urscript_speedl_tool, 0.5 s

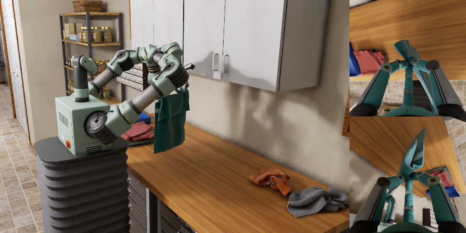R -66 371 1651, 20 94 28, -80 -1 60, 6, tips 0 -9 147, 12 6 146, -7 8 146. L 43 369 1798, 20 94 27, 80 0 -60, 2, tips 0 10 147, -1 -7 144, -10 -2 145. Base. Camera 765, 0 28 96, 100 -1 0

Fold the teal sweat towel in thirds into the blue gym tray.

speedl(in_tool([0.000, 0.000, 0.000, 0.00, 0.00, 0.00]), a=5) # right
rq_move(224) # right
set_thumb([0.000, 0.000, 0.000]) # right
set_index([0.000, 0.000, 0.000]) # right
set_middle([0.000, 0.000, 0.000]) # right
speedl(in_tool([0.000, 0.000, 0.000, 0.00, 0.00, 0.00]), a=5) # left
rq_move(225) # left
set_thumb([0.000, 0.000, 0.000]) # left
set_index([0.000, 0.000, 0.000]) # left
set_middle([0.000, 0.000, 0.000]) # left
set_base([0.000, 0.000, 0.000])
